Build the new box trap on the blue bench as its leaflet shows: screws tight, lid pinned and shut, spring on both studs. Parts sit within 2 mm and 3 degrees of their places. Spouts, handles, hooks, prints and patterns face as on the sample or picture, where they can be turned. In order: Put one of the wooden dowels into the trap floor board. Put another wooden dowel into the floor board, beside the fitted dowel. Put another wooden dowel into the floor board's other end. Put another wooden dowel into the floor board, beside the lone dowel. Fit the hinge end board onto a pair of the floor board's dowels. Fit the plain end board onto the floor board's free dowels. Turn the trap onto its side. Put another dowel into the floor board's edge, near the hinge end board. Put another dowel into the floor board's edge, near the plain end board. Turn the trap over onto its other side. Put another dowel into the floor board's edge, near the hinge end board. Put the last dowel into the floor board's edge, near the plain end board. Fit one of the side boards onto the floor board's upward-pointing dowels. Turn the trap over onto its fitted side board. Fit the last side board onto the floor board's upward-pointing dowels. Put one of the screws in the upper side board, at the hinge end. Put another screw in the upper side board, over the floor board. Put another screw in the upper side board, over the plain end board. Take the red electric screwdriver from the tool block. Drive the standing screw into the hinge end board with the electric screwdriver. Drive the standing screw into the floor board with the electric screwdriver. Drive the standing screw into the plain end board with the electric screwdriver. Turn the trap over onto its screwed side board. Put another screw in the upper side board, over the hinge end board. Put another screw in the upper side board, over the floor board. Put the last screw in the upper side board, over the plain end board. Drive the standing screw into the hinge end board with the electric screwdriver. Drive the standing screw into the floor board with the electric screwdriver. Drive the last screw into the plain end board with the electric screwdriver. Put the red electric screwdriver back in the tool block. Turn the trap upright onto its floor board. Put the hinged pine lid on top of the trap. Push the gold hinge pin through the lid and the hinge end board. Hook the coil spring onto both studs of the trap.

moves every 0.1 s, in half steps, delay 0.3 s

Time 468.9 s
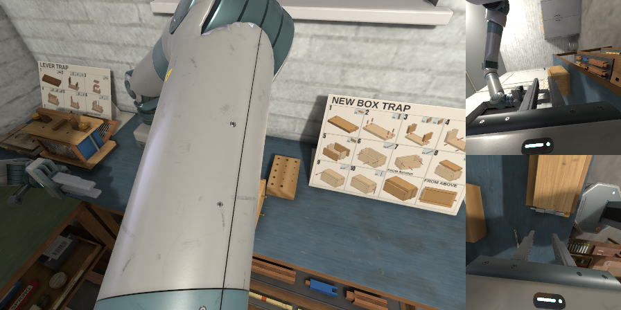C545 R443629374493600501468499405032e495522314 L398626351595500469500600499024e277583325

R452564601514486542500e476658534
R458554588514488535500
R469540563511490526500
R479526543508494518500
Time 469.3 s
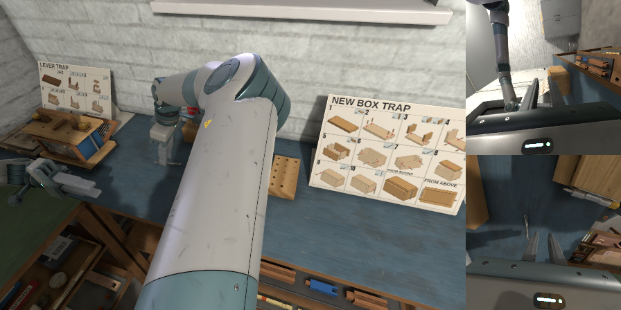C545 R434641392469595504478497403024e498547321 L398626351595500469500600499024e277583325

R491512522
R496504508504500505500
R500498500
hold
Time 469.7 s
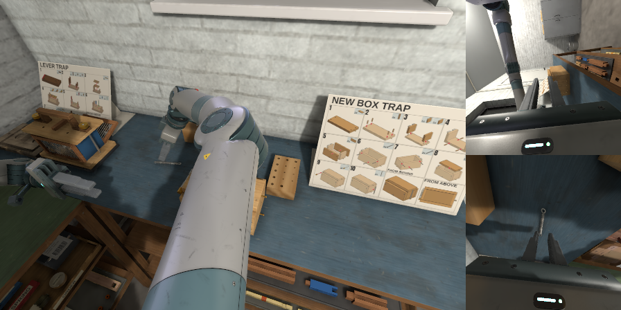C545 R428649405453588506485499401024e493566324 L398626351595500469500600499024e277583324

hold
R499508496
R499522496
R499534496
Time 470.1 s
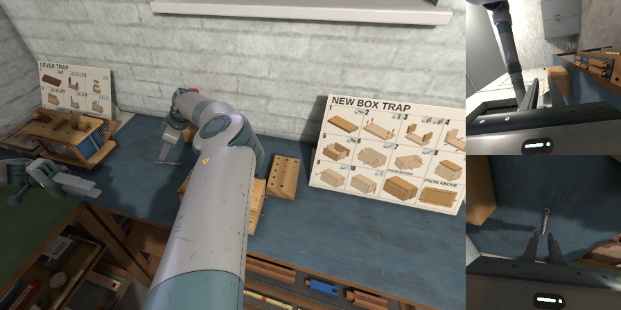C545 R428649406451587507485500401024e492568324 L398626351595500469500600500024e277583324

R499536498501498502500
R501532497
R501526496
R501516496
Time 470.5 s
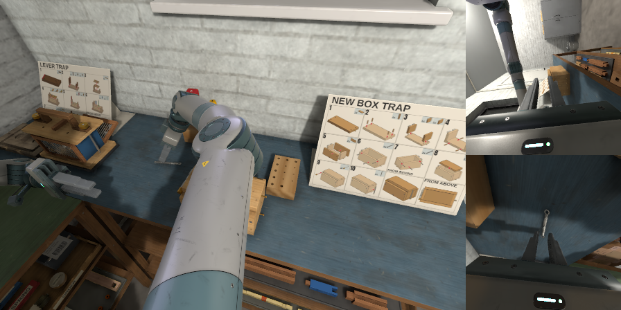C545 R427653406451587507485500401024e492571324 L398626351595500469500600499024e277583324

hold
hold
hold
R501498496500500500476
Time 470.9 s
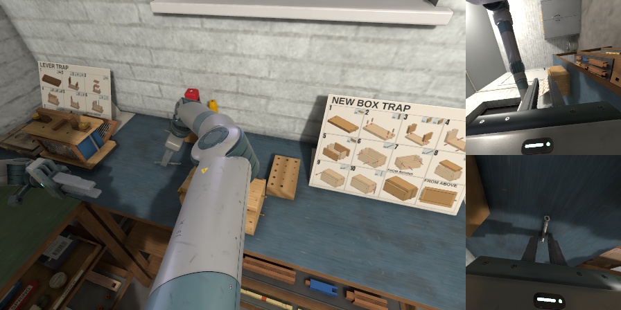C545 R427658406450586507486500401024e490575324 L398626351595500469500600499024e277583325

hold
hold
hold
hold
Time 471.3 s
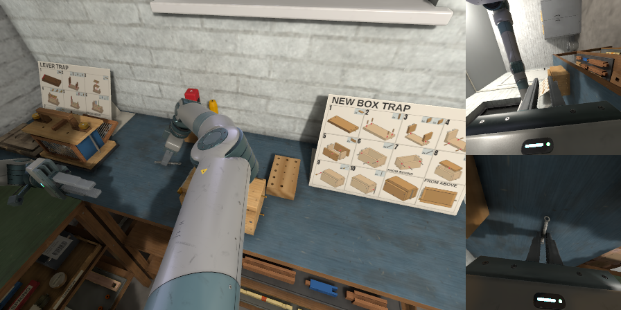C545 R427658406450586507486500401013e490575324 L398626351595500469500600499024e277583325

hold
R501484496
R501466496502500499500
R503434497504496499500
R503408497506490500500e509446501
R503376495516472503500e515434499
R500356494525456506500e518432498 L503498497503500501540
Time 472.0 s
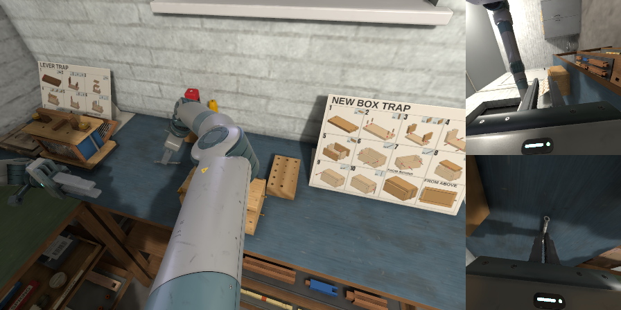C545 R427656406450586507486500401006e491574324 L398626351595500469500600499024e277583325

R503346490532442506500e522436490 L514496497508500504540
R511350483536438507500e532444489 L528492497515500508540
R529372467539438508500e557450483 L558492495530502515540
R548400450539438508500 L585488496546504523540
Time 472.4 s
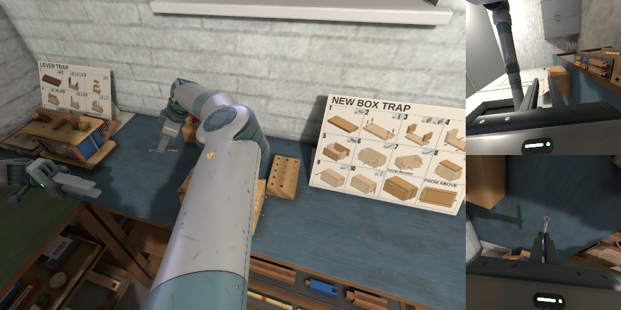C545 R427639406449585508498508400006e495563324 L398626351595500469500600500033e277583324

R573430429539438508500 L611484496559508531518
R594458411541438509500 L625482495567512534500
R609478398541440509500e651518428 L630480496570518538500
R615490391541442509500e648526418 L630478498570522538500
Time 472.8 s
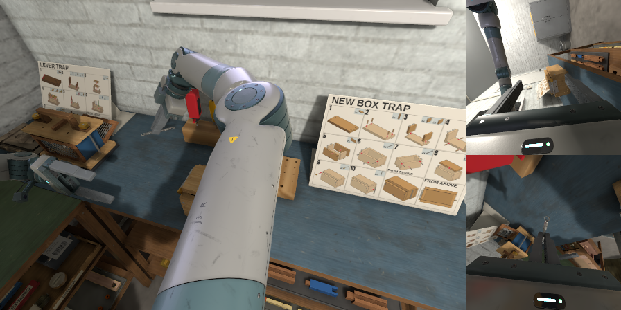C545 R430617402443582506532530410006e505553320 L405625351594511469493599514113e279580327

R618494386543442509500e642532407 L628476499570526538500e647364602
R621498383545442508500e633542400 L626476499568530538500e675338593
R622500380546442510500e626548392 L626478499566536539500e699334576
R623500382547442509500e614552387 L626482499563538542500e717342555
